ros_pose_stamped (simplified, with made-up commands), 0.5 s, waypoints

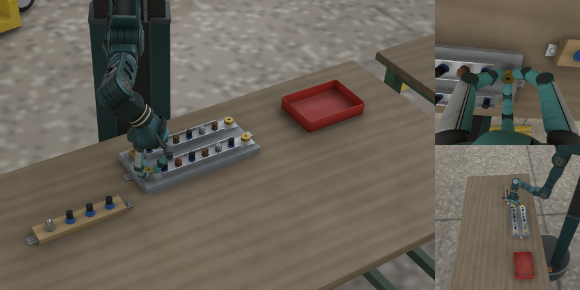R 408 47 47, 0 0 -100, 4 -100 0, 19, tips 0 -17 152, 16 9 151, -16 9 152. Base. Camera 1784 60 1229, -77 9 -63, 8 100 4
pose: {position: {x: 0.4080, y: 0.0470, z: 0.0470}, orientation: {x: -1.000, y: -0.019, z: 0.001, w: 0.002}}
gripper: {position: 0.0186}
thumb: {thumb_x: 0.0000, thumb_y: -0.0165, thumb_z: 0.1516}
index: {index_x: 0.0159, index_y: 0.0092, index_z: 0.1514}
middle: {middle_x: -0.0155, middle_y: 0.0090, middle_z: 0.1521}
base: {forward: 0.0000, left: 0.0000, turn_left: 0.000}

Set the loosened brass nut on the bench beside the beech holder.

pose: {position: {x: 0.4094, y: 0.0462, z: 0.0513}, orientation: {x: -0.999, y: -0.032, z: 0.001, w: 0.001}}
gripper: {position: 0.0039}
thumb: {thumb_x: 0.0000, thumb_y: -0.0039, thumb_z: 0.1454}
index: {index_x: 0.0014, index_y: -0.0001, index_z: 0.1433}
middle: {middle_x: -0.0005, middle_y: -0.0001, middle_z: 0.1441}
